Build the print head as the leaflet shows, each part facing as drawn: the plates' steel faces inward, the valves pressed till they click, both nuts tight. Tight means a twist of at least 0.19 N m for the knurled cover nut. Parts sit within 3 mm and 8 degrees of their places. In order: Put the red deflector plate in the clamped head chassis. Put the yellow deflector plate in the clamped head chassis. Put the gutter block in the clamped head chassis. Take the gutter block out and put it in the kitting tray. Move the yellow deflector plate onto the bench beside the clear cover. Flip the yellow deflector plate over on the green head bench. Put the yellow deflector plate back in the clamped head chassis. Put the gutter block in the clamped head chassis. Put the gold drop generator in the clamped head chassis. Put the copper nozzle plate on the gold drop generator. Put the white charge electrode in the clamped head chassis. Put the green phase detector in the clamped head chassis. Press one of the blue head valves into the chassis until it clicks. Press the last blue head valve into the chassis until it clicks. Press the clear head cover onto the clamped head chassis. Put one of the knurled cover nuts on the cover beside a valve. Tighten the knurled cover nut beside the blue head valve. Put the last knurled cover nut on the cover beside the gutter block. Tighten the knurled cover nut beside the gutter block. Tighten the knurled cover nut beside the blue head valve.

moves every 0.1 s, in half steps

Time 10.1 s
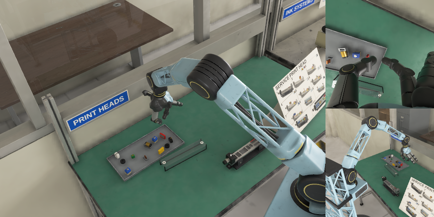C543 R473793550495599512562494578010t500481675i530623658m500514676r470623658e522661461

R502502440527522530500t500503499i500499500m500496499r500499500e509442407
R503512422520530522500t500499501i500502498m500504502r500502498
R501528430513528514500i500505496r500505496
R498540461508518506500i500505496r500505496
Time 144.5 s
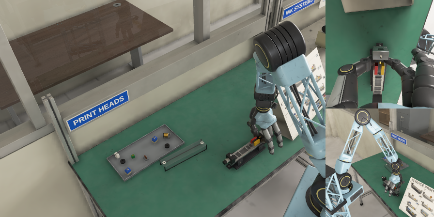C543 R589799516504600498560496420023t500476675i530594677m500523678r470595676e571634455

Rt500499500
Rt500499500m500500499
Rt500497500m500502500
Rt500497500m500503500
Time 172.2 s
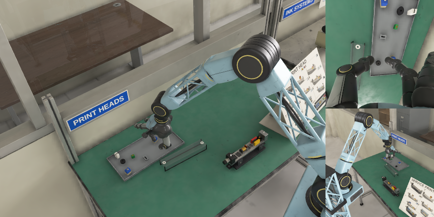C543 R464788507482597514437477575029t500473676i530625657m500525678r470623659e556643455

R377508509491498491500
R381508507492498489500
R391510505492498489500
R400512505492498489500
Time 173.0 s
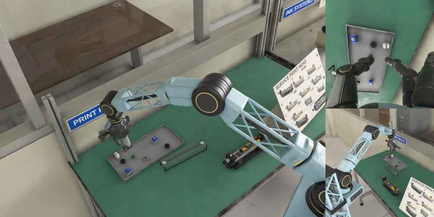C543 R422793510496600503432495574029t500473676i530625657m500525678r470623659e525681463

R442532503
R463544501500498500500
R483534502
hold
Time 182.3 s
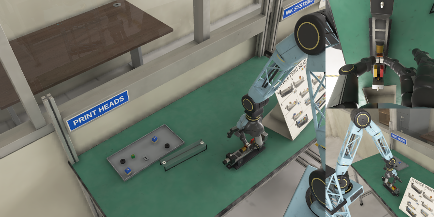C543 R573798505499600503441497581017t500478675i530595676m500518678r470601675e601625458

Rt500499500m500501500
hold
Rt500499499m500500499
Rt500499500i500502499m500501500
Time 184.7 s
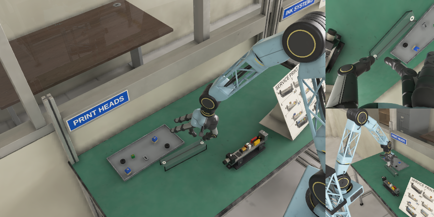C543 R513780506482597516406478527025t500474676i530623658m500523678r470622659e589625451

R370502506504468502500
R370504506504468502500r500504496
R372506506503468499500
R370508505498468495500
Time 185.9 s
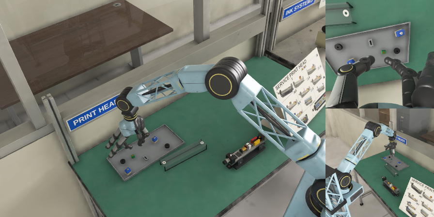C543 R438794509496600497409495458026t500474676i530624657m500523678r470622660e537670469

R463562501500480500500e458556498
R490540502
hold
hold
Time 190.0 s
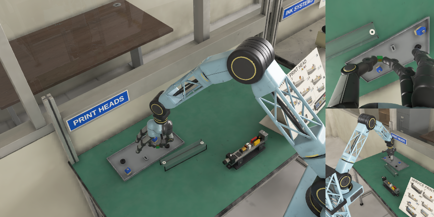C543 R471793508482598508402483493011t500482676i530595676m500517678r470595676e555645459

R635488497503532511500
R636488496501532507500
R634490499498532504500
R632492498495530502500
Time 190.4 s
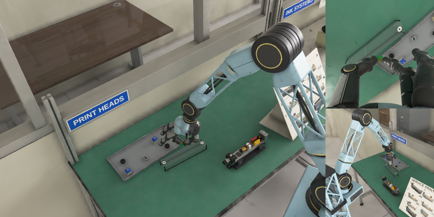C543 R500790508478596514404476516011t500482676i530595676m500517678r470595676e572633453

R632492498494530499500
R634494499493532496500
R632494498489532494500
R633494501487532491500
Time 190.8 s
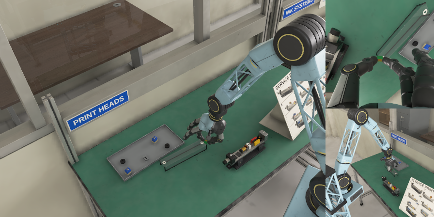C543 R528789507482597514411478539011t500482676i530595676m500517678r470595676e586626450

R633496501483532489500
R632496500482534488500
R632498503482536488500
R633500501484538492500
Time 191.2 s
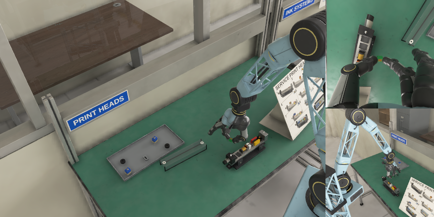C543 R554788507490599507420488559011t500482676i530595676m500517678r470595676e595622449

R617506501488538493500
R586514500491536495500
R549518501496526495500
R521512500499512497500
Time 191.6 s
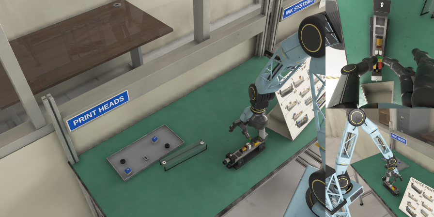C543 R577791507494600501440496580011t500482676i530595676m500517678r470595676e600622450

R504502500
hold
hold
hold
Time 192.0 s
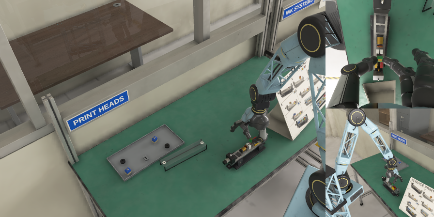C543 R577791507495600501441496581011t500482676i530595676m500517678r470595676e600622450

hold
R502514501
R502528501
R502530501
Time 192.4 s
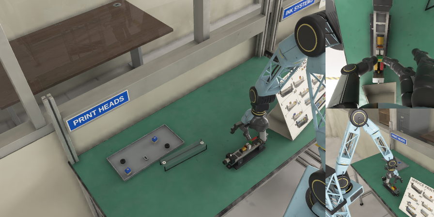C543 R577795507495600501441496581011t500482676i530595676m500517678r470595676e599623453

R500522500
R500514500
R500510500
R500506500
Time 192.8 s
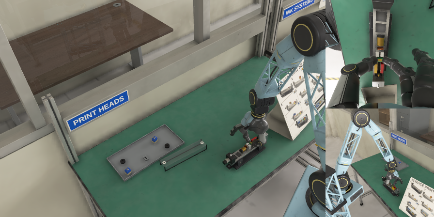C543 R577798507495600501441496581011t500482676i530595676m500517678r470595676e598625457

hold
R499502502
R500502500
R503502499
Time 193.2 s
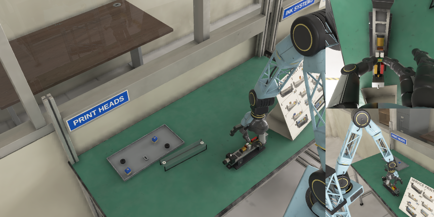C543 R577798507495600501441496581011t500482676i530595676m500517678r470595676e598625457

hold
R504502502
hold
R499502502
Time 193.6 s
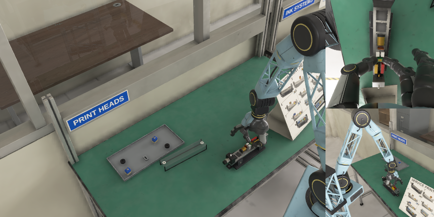C543 R578798507495600501441496581011t500482676i530595676m500517678r470595676e598626457

hold
R497502501
hold
R498504499
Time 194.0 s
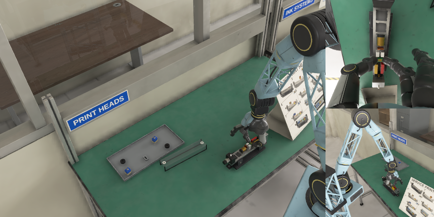C543 R578798507495600501441496581011t500482676i530595676m500517678r470595676e598626458

hold
hold
R500500500
R500496500
R498496499
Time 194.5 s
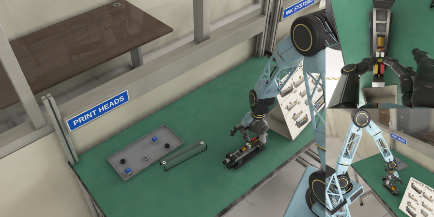C543 R578798507495600501441496581011t500482675i530595676m500517678r470595676e598625457

hold
R497500501
R497502501
hold
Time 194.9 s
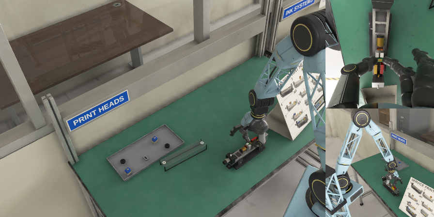C543 R577798507495600501441496581011t500482675i530595676m500517678r470595676e598625457

R501502498
hold
R501502498
hold
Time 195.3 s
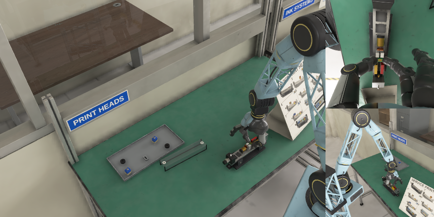C543 R577798507495600502441496581011t500482675i530595676m500517677r470595676e598625457

R500504500
hold
R500504500
hold
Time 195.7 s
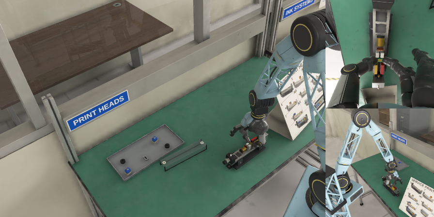C543 R577798507495600502441496581011t500482675i530595676m500517677r470595676e598625457

R500506500
hold
hold
R500500500
R500496500
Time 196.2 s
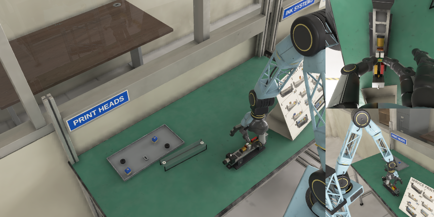C543 R577798507495600502441496581011t500482675i530595676m500517677r470595676e598625457

R502496501
R502496501
hold
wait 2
R502500501
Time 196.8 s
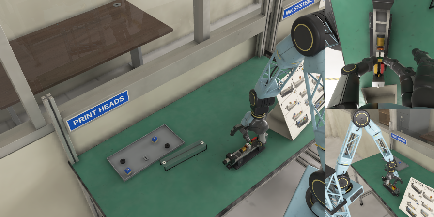C543 R577798507495600501441496581011t500482675i530595676m500517677r470595676e598625457

R503502499
hold
R500504500
hold
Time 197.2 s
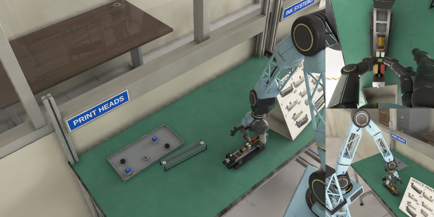C543 R578798507495600501441496581011t500482675i530595676m500517677r470595676e598625457

R500504500
hold
R500502500
R499502502
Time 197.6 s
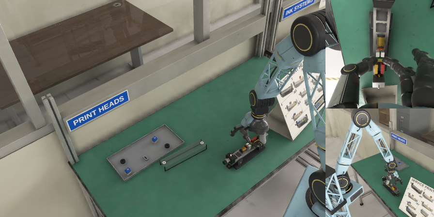C543 R578798507495600501441496581011t500482675i530595676m500517677r470595676e598625457

hold
R498502499
hold
hold
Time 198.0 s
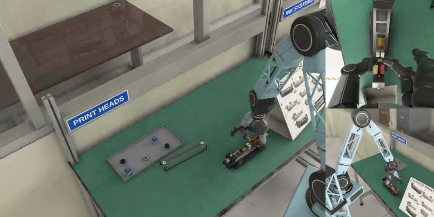C543 R578798507495600501441496581011t500482675i530595676m500517677r470595676e598626457

R501504498
R502504501
hold
R499506502
hold
R500508500
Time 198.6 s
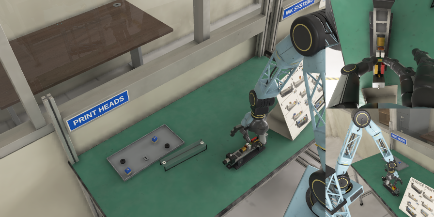C543 R578798507495600501441496581011t500483675i530595676m500517677r470595676e598626458

hold
hold
R499508502
hold
R499508502502500501500
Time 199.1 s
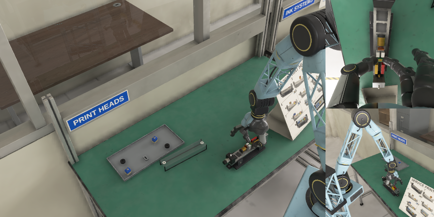C543 R578799507495600501441496581011t500483675i530595676m500517677r470595676e597626458

hold
R499506502
R499502502t500509497m500484494
Rt500503499m500494498
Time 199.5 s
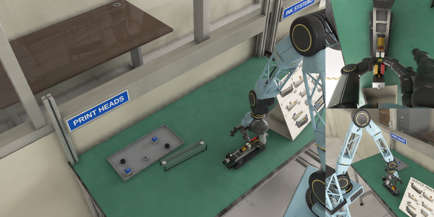C543 R578798507495600501441496581011t500483675i530595676m500517677r470595676e597626457

R500502500t500500499m500501500
Rt500499500
hold
Rt500498500m500500499
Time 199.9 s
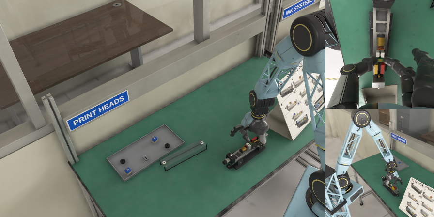C543 R578799507495600502441496581015t500482675i530595676m500520678r470595676e598626457

Rt500496500m500502499
Rt500495500m500502499
Rt500495501m500502500
Ri500507497m500501500r500507497
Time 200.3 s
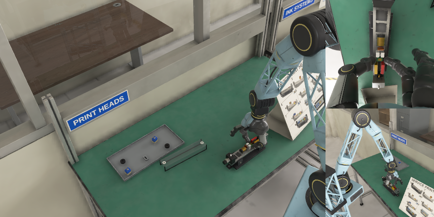C543 R578799507495600502441496581020t500478675i530595676m500522677r470595676e598626458

Ri500516491m500500501r500517491
R500498500i500517491m500501501r500522486
Rt500499500i500516490r500518487
Ri500514490r500512491
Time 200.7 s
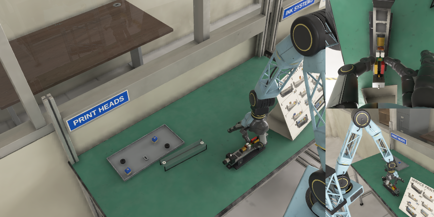C543 R578798507495600502441495581023t500476676i530615665m500522678r470618663e598625457

Ri500511491r500508494
Rr500505496
R500496500
R500488500i500502498
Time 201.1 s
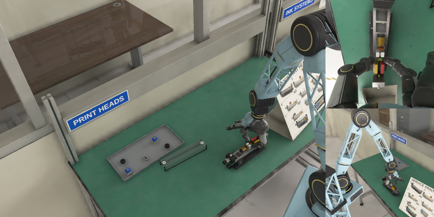C543 R578798507495600502441496581023t500476675i530624658m500522678r470624658e598625457

R500480500
R500478500
R500480500
hold
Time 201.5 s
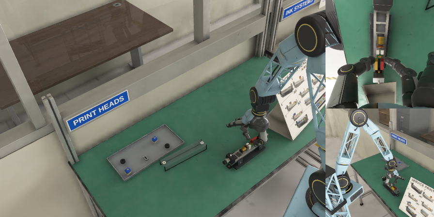C543 R578794507495600502441495581023t500476675i530625657m500522678r470624657e599623453

R500496500
hold
hold
R488478501500508500500t500498500m500502500
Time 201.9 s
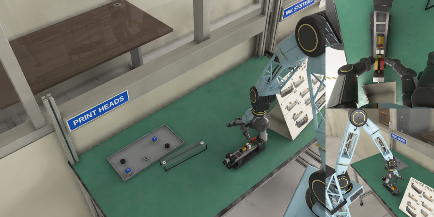C543 R578793507495600502441495581023t500476675i530625657m500522678r470624657e599623453

R472460506500518500500t500495500m500504500
R440464511504530502500
R411486518507538504500
R388498524511540508500
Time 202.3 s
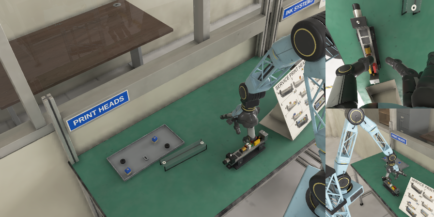C543 R563787511493600507462491592032t500471676i530625657m500526678r470624657e594622447

R377500523516540513500
R373502525517540516500
R370504526513538518500
R370506528508538515500
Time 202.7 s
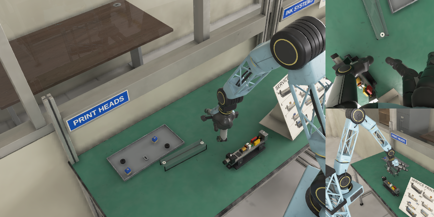C543 R536788516486597519492480598032t500471676i530625657m500526678r470624657e581625445

R370506531502536513500
R367508529497536510500
R369508530495536509500
R371508529493536505500e399558489
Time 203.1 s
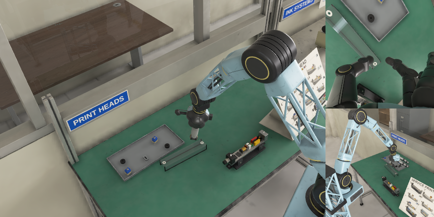C543 R508789522486597519520484597032t500471676i530625657m500526678r470624657e561634444

R371510529487536500500
R374512528483536493500e402578509
R383514528485534490500e420580527
R390516527486534488500e430584538
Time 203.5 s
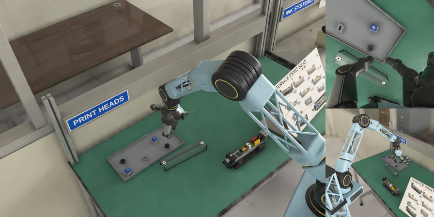C543 R482792528496599510545493589032t500471676i530625657m500526678r470624657e540650446

R393520527488536489500e442588549
R396526526490538493500e455590560
R422534519494534494500e465578549
R455542512498526499500
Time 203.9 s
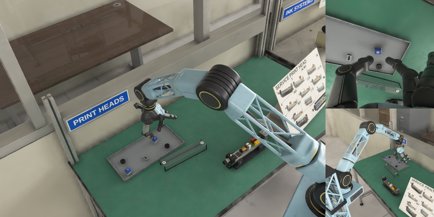C543 R463798532504600503566495575032t500471676i530625657m500526678r470624657e529669456

R480532503501514503500
hold
R502500501
hold
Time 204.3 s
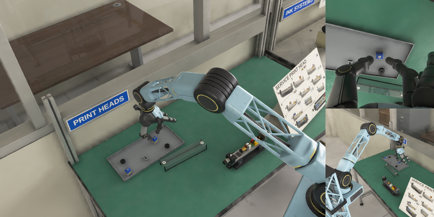C543 R461801532503600503569495572032t500471676i530625657m500526678r470624657e527673458

R500502500500500500500
hold
hold
R502512501500496500500
R504524502499494502500
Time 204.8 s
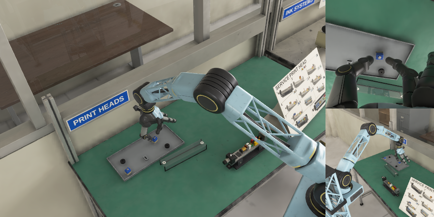C543 R461803533503600503568496574032t500471676i530625657m500526678r470624657e527673458

R504530502
R502524501500498500500t500501500m500498500
R499516497t500505500m500495500
R498510499t500508500m500491500
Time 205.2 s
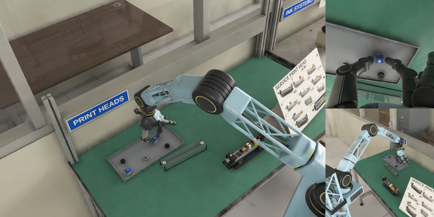C543 R462808533503600503567496575027t500473676i530625657m500523678r470624657e526676459

Rt500510500m500495500
Rt500504500m500495500
Rt500502499i500499501m500493498
Rt500509496i500495505m500480492r500497503
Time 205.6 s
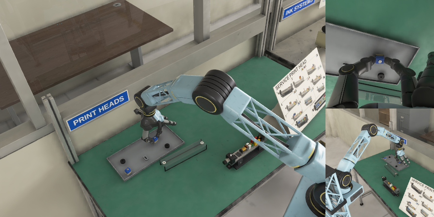C543 R462808533503600503567496574020t500477676i530624657m500520679r470624657e526676459

Rt500517492i500493506m500470485r500493506
Rt500520492i500493506m500469485r500491508
Rt500520491i500492506m500469485r500492506
Rt500520492i500492506r500491506
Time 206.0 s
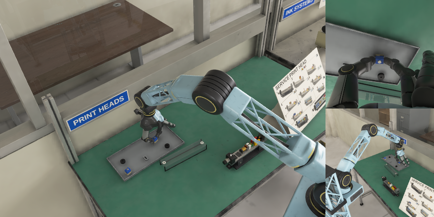C543 R462808533503600503567496574018t500478675i530617664m500519678r470615665e526676459

Ri500492506r500494504
Ri500492505r500498501
R500494500i500492505
R500484500
